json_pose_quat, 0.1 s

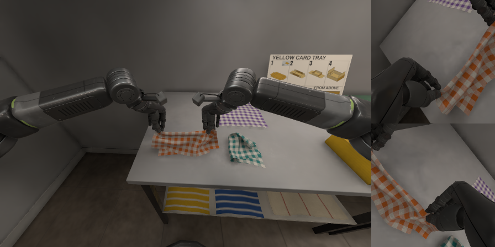R 521 -61 926, -17 0 -99, 92 35 -16, 0, tips 15 41 125, 22 51 126, 3 49 125, -12 47 122, -28 49 109. L 519 133 926, -18 0 -98, -93 34 16, 0, tips 16 -42 125, 22 -55 127, 3 -45 124, -13 -47 122, -28 -49 109. Base. Head 3 32. Camera 166 5 1272, 75 4 -66, 5 -100 -1
{"right": {"position": [0.521, -0.061, 0.926], "rotation": [0.071, -0.569, -0.818, 0.049], "gripper": 0.000, "thumb": [0.015, 0.041, 0.125], "index": [0.022, 0.051, 0.126], "middle": [0.003, 0.049, 0.125], "ring": [-0.012, 0.047, 0.122], "little": [-0.028, 0.049, 0.109]}, "left": {"position": [0.519, 0.133, 0.926], "rotation": [0.073, 0.572, -0.815, -0.049], "gripper": 0.000, "thumb": [0.016, -0.042, 0.125], "index": [0.022, -0.055, 0.127], "middle": [0.003, -0.045, 0.124], "ring": [-0.013, -0.047, 0.122], "little": [-0.028, -0.049, 0.109]}, "base": [0.000, 0.000, 0.000], "head": [0.053, 0.559]}

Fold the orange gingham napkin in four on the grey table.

{"right": {"position": [0.537, -0.061, 0.909], "rotation": [0.082, -0.568, -0.817, 0.057], "thumb": [0.020, 0.080, 0.103], "index": [0.018, 0.028, 0.115], "middle": [0.005, 0.038, 0.119], "ring": [-0.012, 0.048, 0.122]}, "left": {"position": [0.535, 0.133, 0.908], "rotation": [0.085, 0.572, -0.814, -0.056], "thumb": [0.020, -0.080, 0.102], "index": [0.019, -0.030, 0.115], "middle": [0.005, -0.037, 0.120], "ring": [-0.013, -0.048, 0.122]}}
